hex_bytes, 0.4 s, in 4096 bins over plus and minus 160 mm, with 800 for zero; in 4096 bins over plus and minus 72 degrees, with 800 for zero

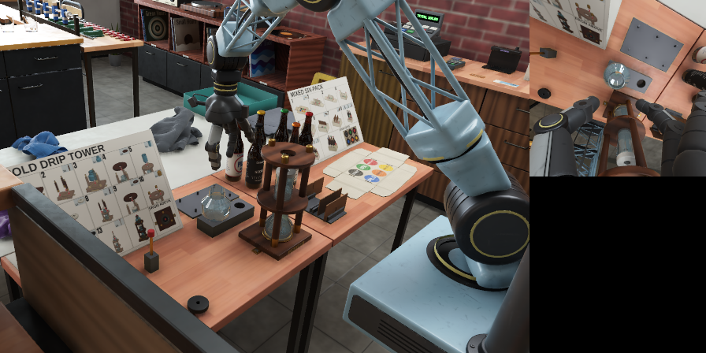R -59 535 1128, 3 100 -1, 36 0 93, 62, tips 0 -44 176, 30 125 157, 0 42 178, -30 125 157. Base. Camera 772, 5 46 89, 99 -10 0

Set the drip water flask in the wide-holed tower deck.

8757DAA848008197AB978800800800800800800800800800800800800800800800
